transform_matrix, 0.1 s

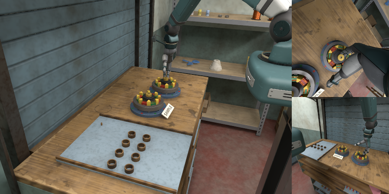R 507 -290 120, -6 60 -80, 9 -79 -60, 96, tips 15 -13 123, 21 103 124, 4 106 126. Base. Camera 270 846 571, 25 -85 -46, -95 -30 3
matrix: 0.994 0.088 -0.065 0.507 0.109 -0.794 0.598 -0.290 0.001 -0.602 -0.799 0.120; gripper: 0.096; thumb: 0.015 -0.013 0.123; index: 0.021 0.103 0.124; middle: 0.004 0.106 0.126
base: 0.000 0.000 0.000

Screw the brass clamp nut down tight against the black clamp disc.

matrix: 0.926 -0.302 0.228 0.520 -0.378 -0.740 0.557 -0.290 0.001 -0.602 -0.799 0.120; gripper: 0.087; index: 0.020 0.093 0.126; middle: 0.004 0.101 0.127
